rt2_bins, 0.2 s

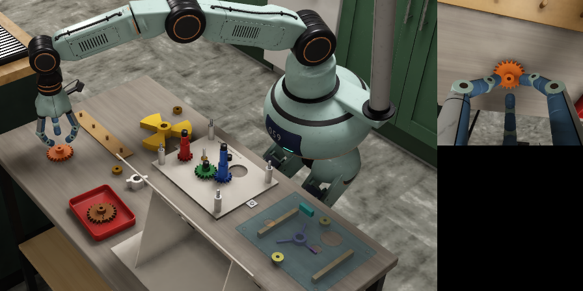R 607 -268 52, -1 0 -100, 34 94 0, 34, tips 0 -25 146, 21 13 146, -22 13 147. Base. Camera 1171 1030 1115, -51 -59 -63, -77 64 2

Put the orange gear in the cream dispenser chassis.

0 129 128 125 128 128 128 194 128 128 128 128 128 128 128 128 128 128 128 128
